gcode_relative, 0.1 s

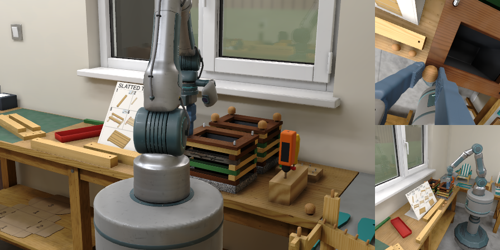R 434 15 184, -1 -1 -100, -29 -96 1, 29. Base. Camera -1130 -325 647, 94 21 -27, 22 -98 0

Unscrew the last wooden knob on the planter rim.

G91 G1 X0.0 Y0.0 Z0.0 A0.0 B0.0 C0.0 S43.4
